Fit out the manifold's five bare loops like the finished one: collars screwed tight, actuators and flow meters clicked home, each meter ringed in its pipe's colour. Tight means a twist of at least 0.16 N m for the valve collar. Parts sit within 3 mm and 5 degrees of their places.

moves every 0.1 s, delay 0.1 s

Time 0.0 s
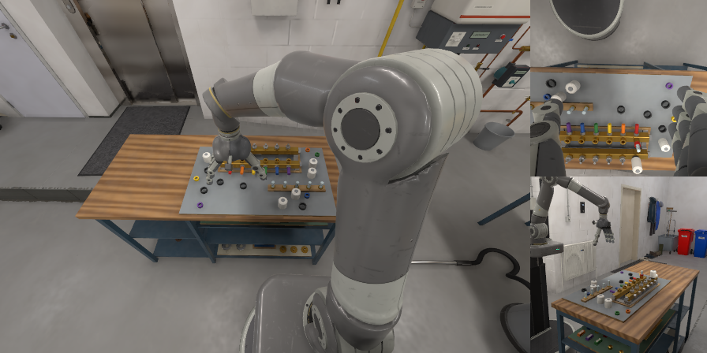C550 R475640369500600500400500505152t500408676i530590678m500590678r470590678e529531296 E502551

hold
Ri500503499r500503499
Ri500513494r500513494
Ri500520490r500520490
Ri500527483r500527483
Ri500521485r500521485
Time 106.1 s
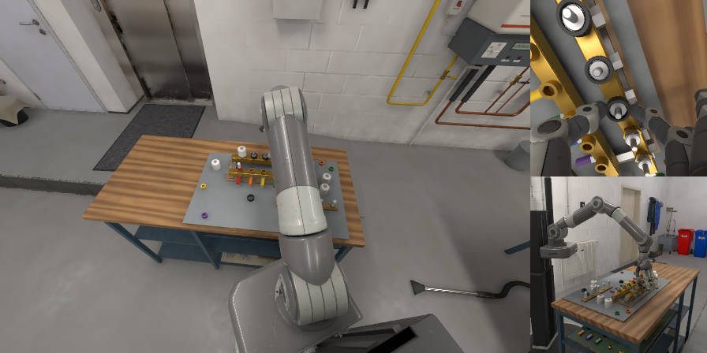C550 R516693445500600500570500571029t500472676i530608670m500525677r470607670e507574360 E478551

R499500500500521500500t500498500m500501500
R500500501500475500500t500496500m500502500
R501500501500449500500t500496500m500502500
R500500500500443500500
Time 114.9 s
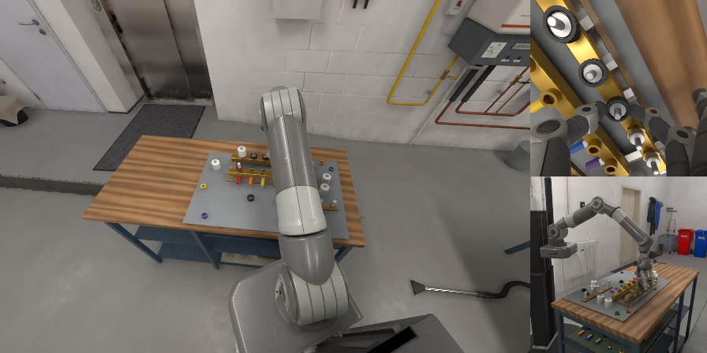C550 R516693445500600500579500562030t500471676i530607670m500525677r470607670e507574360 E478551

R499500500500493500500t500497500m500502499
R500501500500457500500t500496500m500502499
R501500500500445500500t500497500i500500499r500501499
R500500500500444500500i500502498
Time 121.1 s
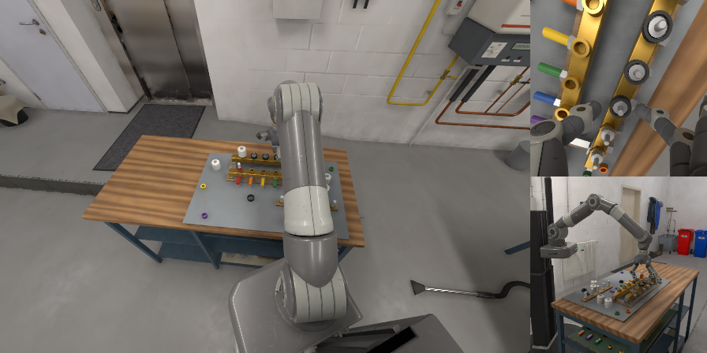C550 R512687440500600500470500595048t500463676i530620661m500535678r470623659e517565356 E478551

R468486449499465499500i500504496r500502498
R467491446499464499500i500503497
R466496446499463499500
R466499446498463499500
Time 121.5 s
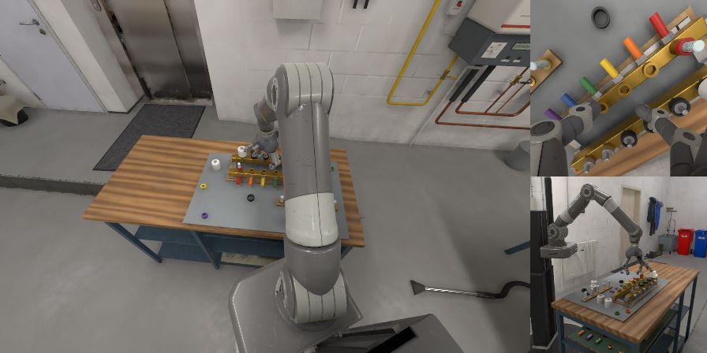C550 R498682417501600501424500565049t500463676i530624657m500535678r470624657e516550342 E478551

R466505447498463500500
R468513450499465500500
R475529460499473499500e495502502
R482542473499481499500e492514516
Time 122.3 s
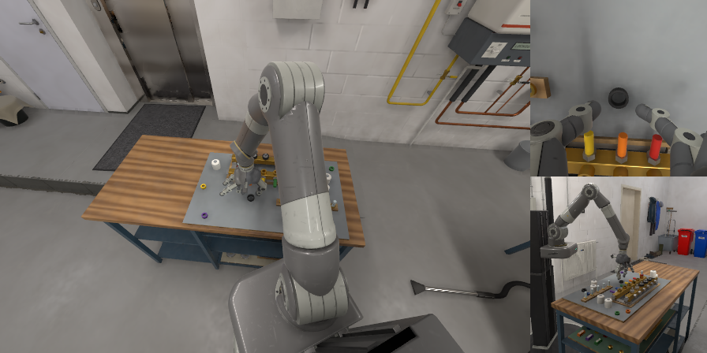C550 R482702393502600500401502511049t500463676i530625657m500535678r470625657e510552344 E478551

hold
hold
R501510500500500501500
R501520500m500499500
R501520500t500504499i500498502m500493498r500498501
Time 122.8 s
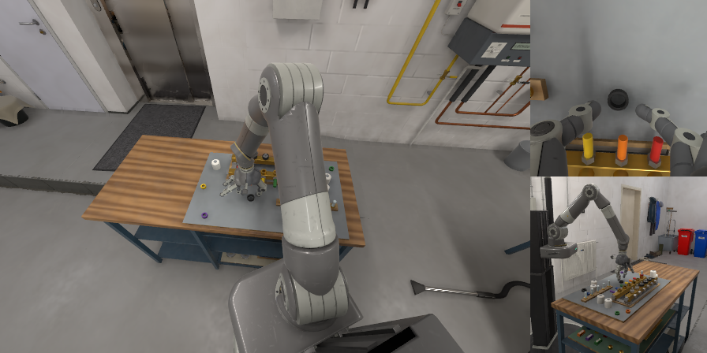C550 R482705393501600500401501511049t500463676i530625657m500535678r470625657e510555347 E478551

R500512500t500504500i500500501m500496500r500501500
R500505499t500511500m500490500r500501499
Rt500505499i500499501m500493499r500499501
Rt500512497i500496504m500481495r500495505
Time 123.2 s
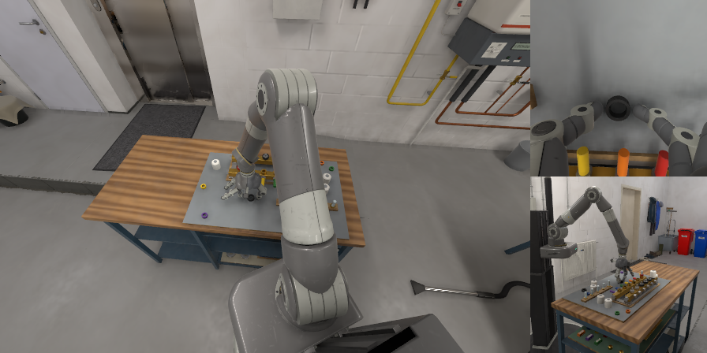C550 R481709393501600500401501511036t500469676i530624658m500528678r470625657e509557348 E478551

Rt500519494i500493506m500472489r500493506
R500499500i500491507m500474490r500492506
R500497500t500519494i500492506r500492506
R500492500i500492506r500492506
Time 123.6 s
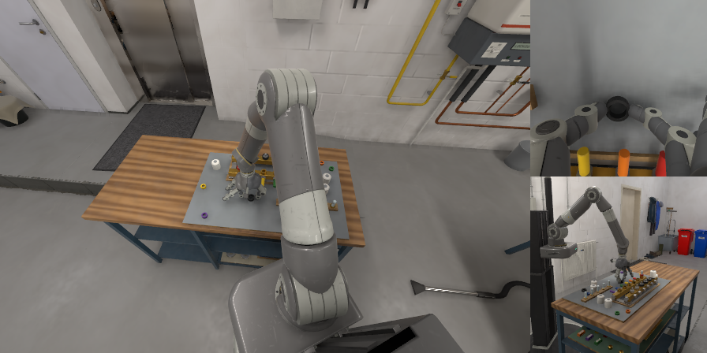C550 R482709392501600500401501511028t500472675i530616665m500524677r470616664e509556348 E478551

R501487500i500492505m500474490r500492505
R501485500i500492505r500492505
R500486500r500492505
R499491500i500494503r500492505
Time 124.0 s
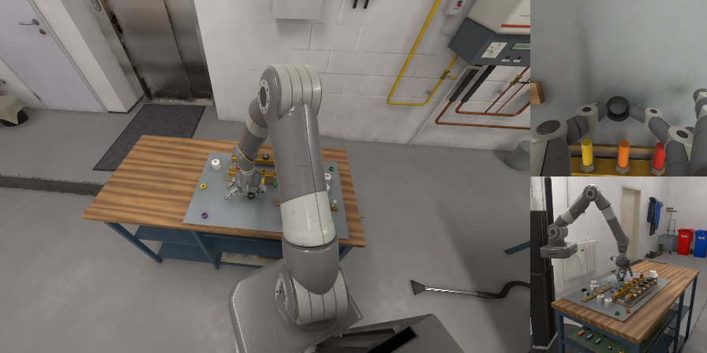C550 R482704393501600500401501511028t500472675i530606671m500524677r470606670e511553344 E478551

Ri500494503r500492504
hold
Ri500495502r500496501
R500497500i500495502r500497501
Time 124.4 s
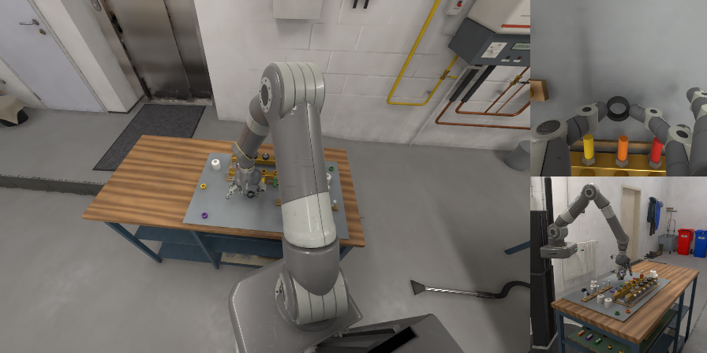C550 R482703392501600500401501511028t500472675i530600674m500524677r470597675e511552344 E478551

R501487501
R504476504500501500500
R516468517499505500500
R529467531499509500500
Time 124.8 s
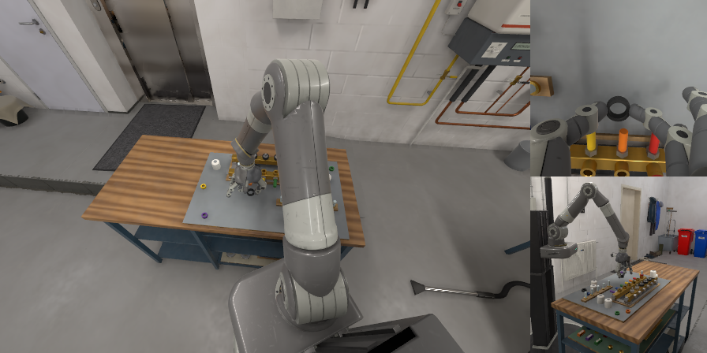C550 R483695394501600500401501513028t500472675i530596676m500524677r470595676e514548340 E478551

R539474541499512500500
R543483546499513500500
R544489547500513500500
R545492547500514500500
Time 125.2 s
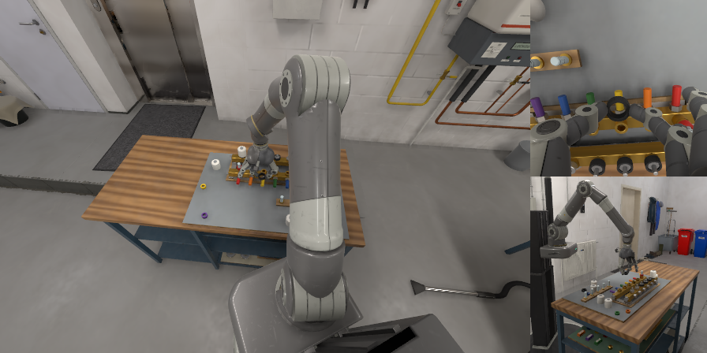C550 R500685412501600499405501530028t500472675i530596676m500524677r470595676e523551343 E478551

R545494547500514500500
R545496547500513500500
R544501547500513499500
R542506544500513499500
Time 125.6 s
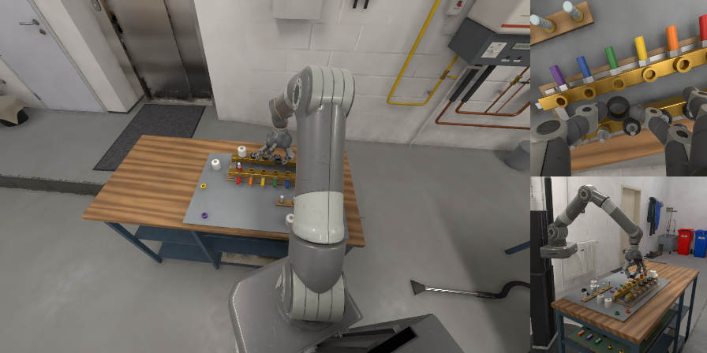C550 R520682433500600498413501549028t500472675i530596676m500524677r470595676e529562353 E478551

R528515529500509500500
R514520514501504500500
R503514504
hold
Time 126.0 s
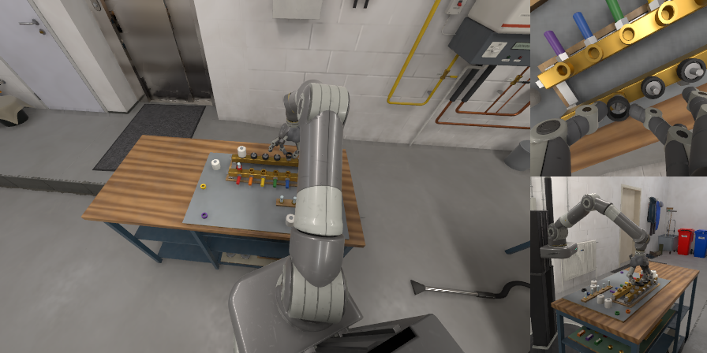C550 R531689443500600497419502559028t500472675i530596676m500524677r470595676e532571360 E478551

hold
hold
hold
hold
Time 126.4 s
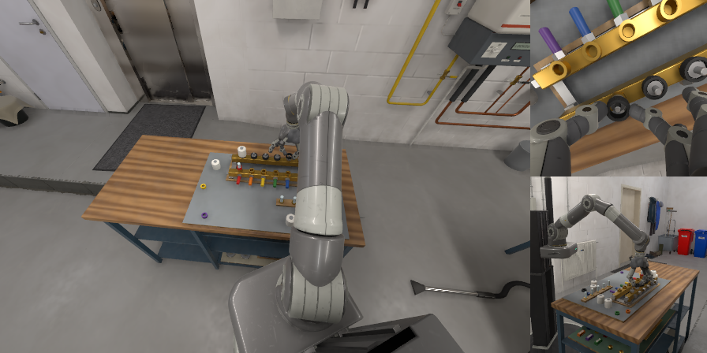C550 R531689444500600498419502559028t500472675i530596676m500524677r470595676e532571359 E478551

R500501499
R500503499
R500504499
R500504499
R500504500
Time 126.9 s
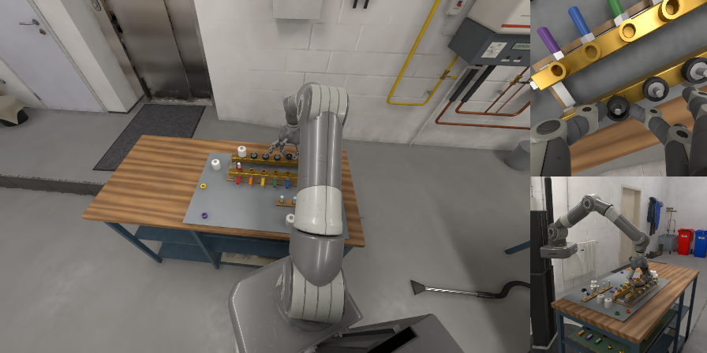C550 R531691443500600498419502559028t500472675i530596676m500524677r470595676e532571360 E478551

R500504500
R500504500
hold
hold
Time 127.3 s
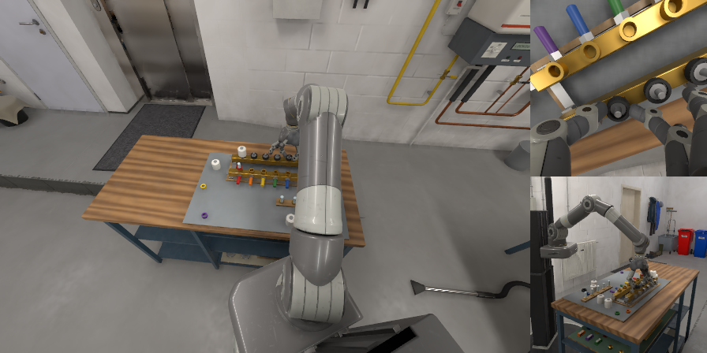C550 R531692443500600498419501559028t500472675i530596676m500524677r470595676e532572360 E478551

R500501500500522500500t500516495i500498501m500476491
R500501500500544500500t500514496m500479493
R500500500501552500500t500512497m500481494
R500500500501553500500t500511497m500484495
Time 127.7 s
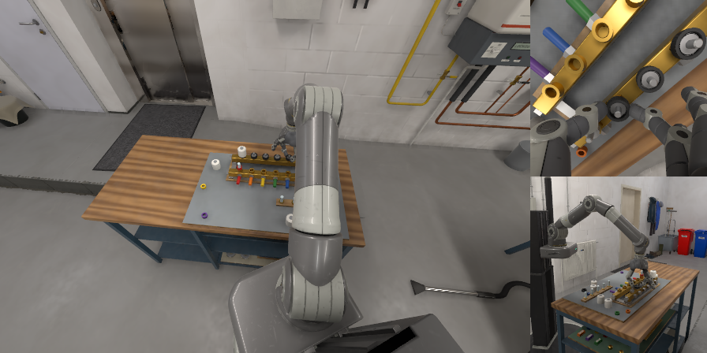C550 R531692443499600499460501592029t500472675i530594676m500524677r470595676e528571360 E478551

R500501500500554500500t500510497m500485495
R500501500500555499500t500509497m500485495
R500501500500555499500m500486496
R500501499500555500500t500508498m500487496
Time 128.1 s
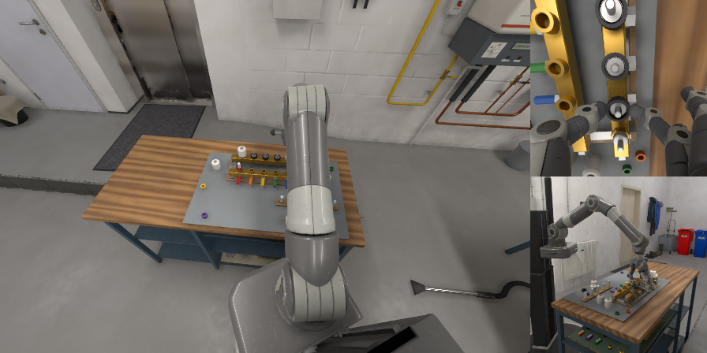C550 R531692444500600500542500591029t500472675i530594676m500524677r470595676e520571360 E478551

R500501499500555500500t500504499m500494498
R500501499500554499500t500499500m500499500
R500501499500525499500t500498500m500501500
R500501500500479500500t500497500m500502500
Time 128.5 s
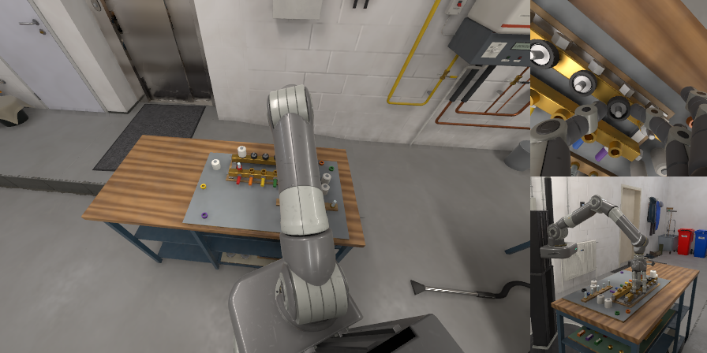C550 R532692443500600500589500545032t500471675i530594676m500526678r470595676e514572360 E478551

R500501500500451500500t500496500m500503500
R500500500500444500500t500498500
R499500500500444500500t500498500i500510495m500503500r500510495
R500500501500444500500t500500501i500526484m500501500r500523486
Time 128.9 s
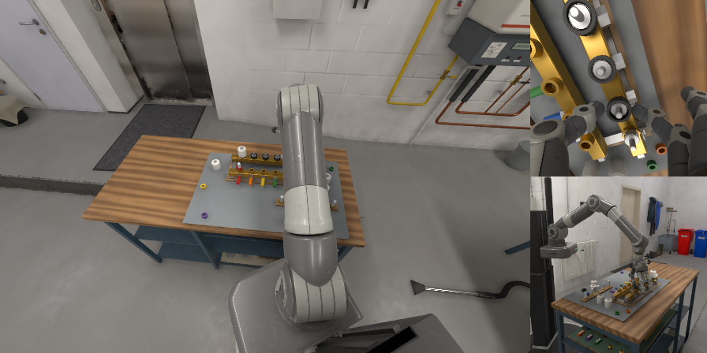C550 R531693443500600500530500595038t500468675i530596675m500529678r470597675e521571360 E478551

R501500500500444500500t500501500i500521487r500522486
R500500500500444500500t500501500i500519486r500519486
R499500500500445500500t500505500m500496500
R500500500500446500500
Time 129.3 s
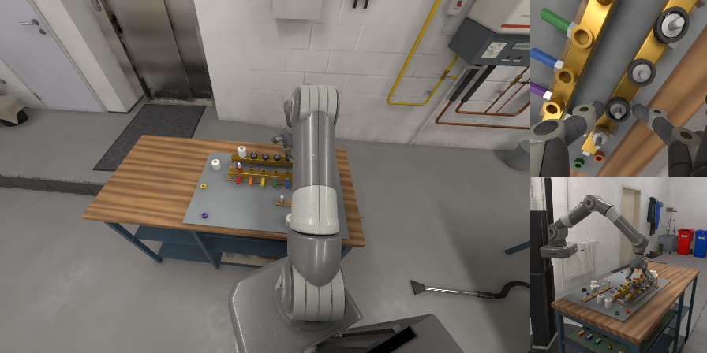C550 R531693444500600500447500585037t500469676i530622659m500529678r470623658e529571360 E478551

Rt500504500m500496500
R500500500500513500500t500501500m500499500r500501500
R499500501500543500500t500504498i500496503m500493498r500497503
R499500501500554500500t500508497i500493506m500488496r500493506
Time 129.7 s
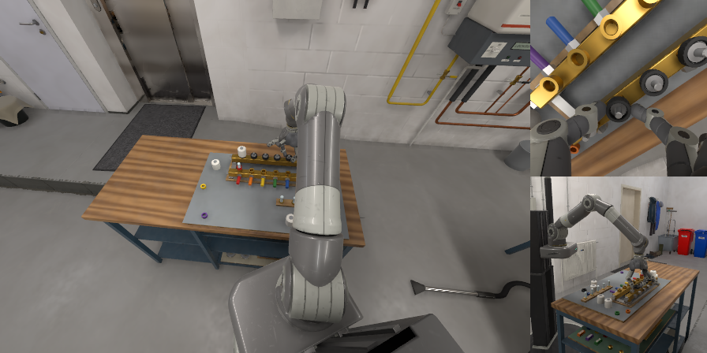C550 R531693443500600500450500587032t500471676i530623658m500526678r470624657e529571360 E478551

R500500500500555500500t500509497i500492506m500488496r500493506
R500499500500555500500t500510497i500492506m500488496r500492506
R500499500500555500500i500492506r500492506
R500499500500555500500i500492505r500492506
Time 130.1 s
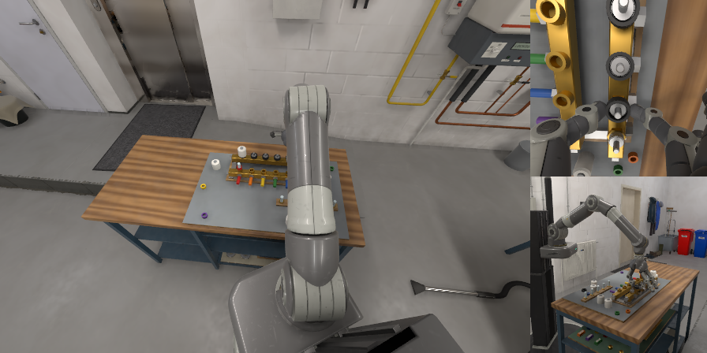C550 R531693443500600500533500595029t500472675i530613665m500524677r470614665e521571360 E478551

R500499500500555500500t500506499i500496502m500492498r500497502
R500499500500554500500t500501500i500503498m500498500r500503498
R500499499500544500500t500499500i500506496m500501500r500505496
R499499500500503500500t500498500m500502500
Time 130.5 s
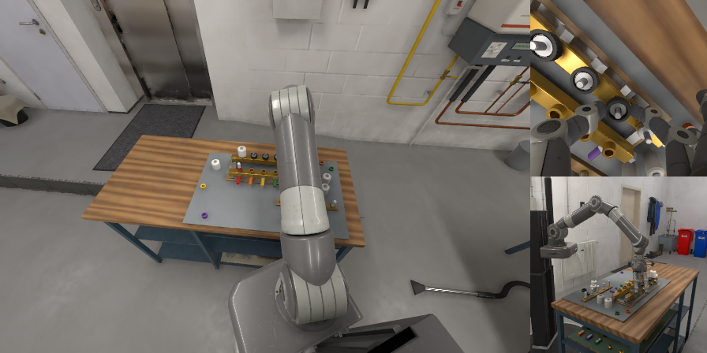C550 R531693443500600500590500544032t500471676i530613666m500526678r470614666e513573361 E478551

R500500500500462500500t500496499m500503499
R500500500500445500500t500497500
R500500500500443500500t500498500
R500500500500444500500t500499500i500505497m500502500r500505497
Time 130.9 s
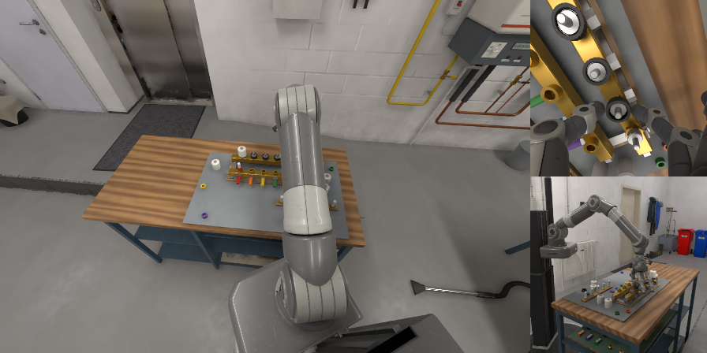C550 R531693444500600500540500592037t500468676i530615664m500529677r470616664e520572360 E478551

R500500500500444500500t500500501i500510493m500501501r500509493
R500500500500444500500t500503500i500506496m500496500r500505496
R500500500500445500500i500504496m500498501r500504496
R500500499500446500500t500505500m500497501r500502498
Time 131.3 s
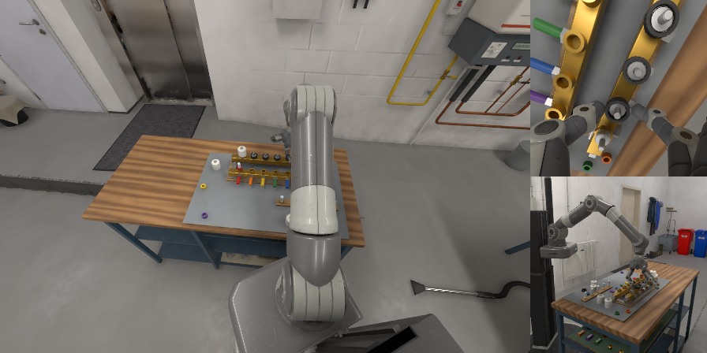C550 R531693444500600500456500590035t500469676i530623659m500527677r470623659e528571360 E478551

R500500499500454500500t500501500m500500501
R500499500500491500500t500504499i500502498m500495499r500498502
R500500501500531500500t500507497i500499501m500490496r500493506
R500500501500550500500t500509497i500496504m500487495r500493506
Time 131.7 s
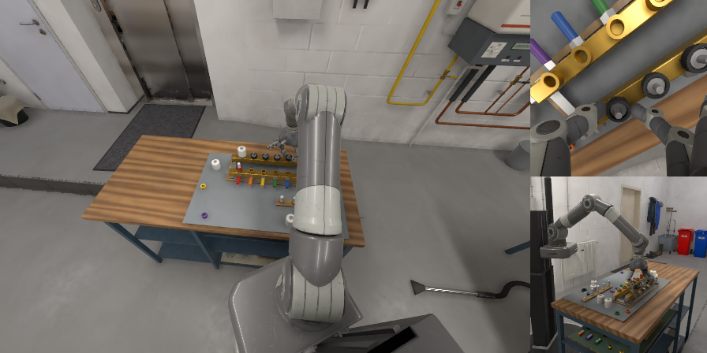C550 R531693444500600500442500582031t500471676i530618662m500525677r470622659e529571360 E478551

R500500500500554500500i500494505m500489496r500492506
R500499500500555500500t500510498i500493505m500488497r500492506
R500499500500555500500i500493505r500492506
R500499500500555500500i500494504r500492505
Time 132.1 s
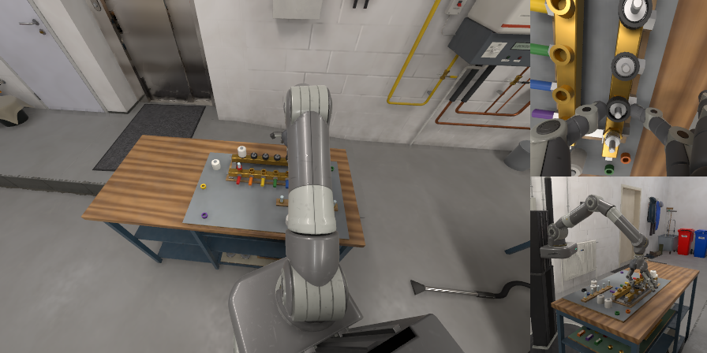C550 R531693443500600500522500597029t500472676i530611668m500525677r470612667e522571360 E478551

R500500500501555500500t500508498i500495503m500489497r500493504
R500500500501554500500t500504499i500499500m500495499r500499500
R500500500500554500500t500499500i500504498m500501500r500506497
R500500500500525500500t500498500m500501500
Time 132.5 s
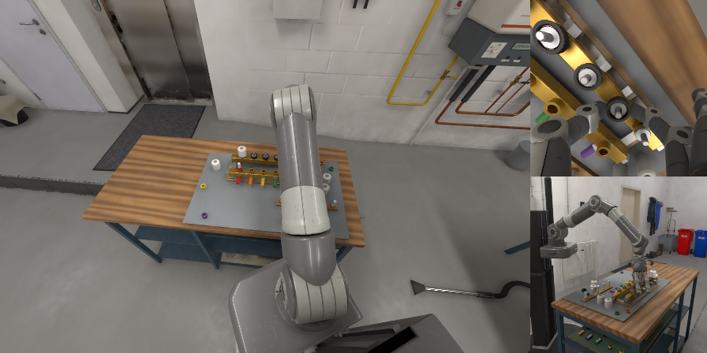C550 R531693444500600500588500548031t500471676i530608670m500526678r470609669e514573361 E478551

R500500500500479500500t500497500m500502500r500503498
R500500500500451500500t500496500m500503500
R500500500500444500500r500503498
R499500500500444500500i500504497m500502500r500508494
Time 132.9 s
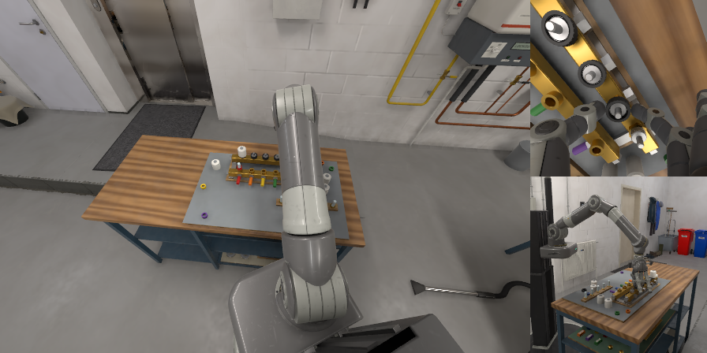C550 R531693444500600500550500587038t500468676i530611668m500529678r470609670e519571360 E478551

R500500500500444500500t500501500i500508493m500500499r500507495
R500499500500444499500i500509493m500499500r500505496
R500499500500444499500t500501500i500510491m500500501r500511491
R499500500499445500500t500505500m500496501
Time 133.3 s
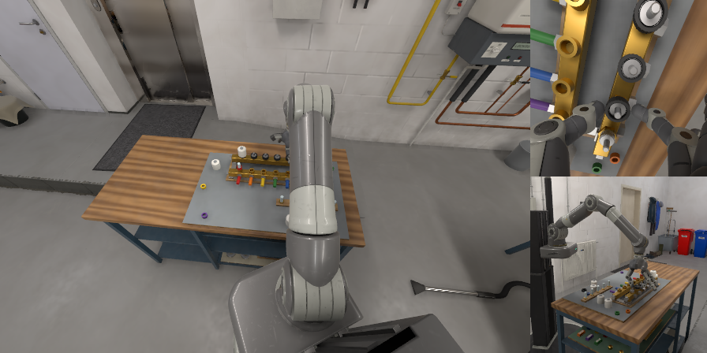C550 R531693444501600501466500594038t500468676i530622659m500529678r470616664e527571360 E478551

R500500500499446500500t500501500m500499500
Rt500505499i500503498m500494498r500503498
R500500500500513500500t500508498i500499500m500490497r500497502
R500500500500543500500t500510497i500495504m500487496r500492506
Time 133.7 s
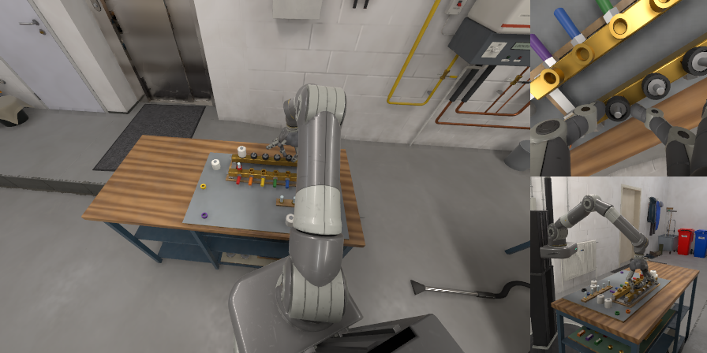C550 R531693444500600500435500576031t500471676i530621661m500525677r470622659e530571360 E478551

R500500500500553500500i500492506r500492506
R500500500501555500500t500510497i500492506m500487496r500492506
R500500500501555500500i500492506r500492505
R500500500500555500500i500492505r500492505
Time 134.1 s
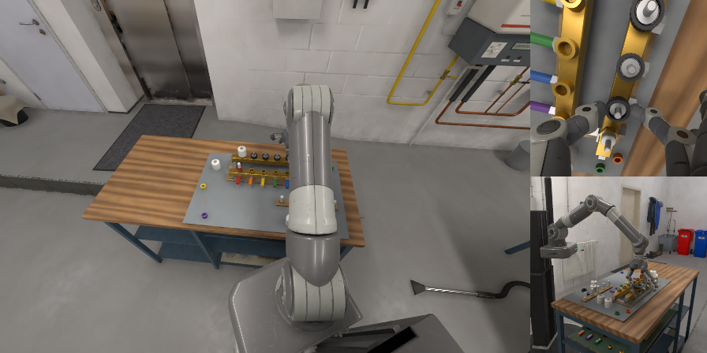C550 R531693444500600500512500599030t500472675i530611668m500525677r470612667e523571360 E478551

R500500500500555500500i500492505r500492505
R500500500500555500500t500506498i500497502m500491497r500496502
R500500500500555500500t500502500i500504498m500498500r500502499
R500499500501543500500t500499500i500505497m500501500r500505497
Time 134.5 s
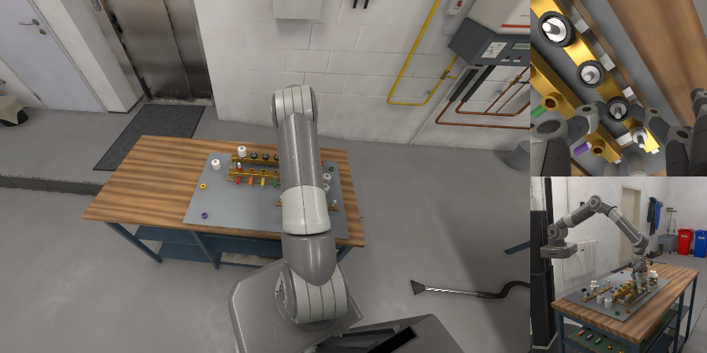C550 R531693444500600500583500556030t500471676i530607671m500525677r470606670e514573361 E478551

R499499500501502500500t500498500m500502500
R499500500500462500500t500496500m500503500
R501500501500446500500t500497500i500501499m500502500
R501500501500443500500m500502500
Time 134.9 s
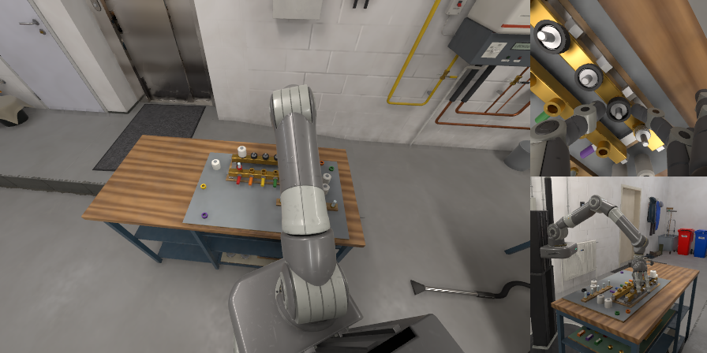C550 R531693444500600501559499581037t500468676i530610669m500528678r470610668e518572360 E478551

R500500500500443500500t500499500i500506495m500502500r500506496
R499500499500444500500t500501500i500510492m500501500r500510493
R500500499500444499500i500511492r500511492
R500500500500445499500t500505500i500510492m500496500r500509492
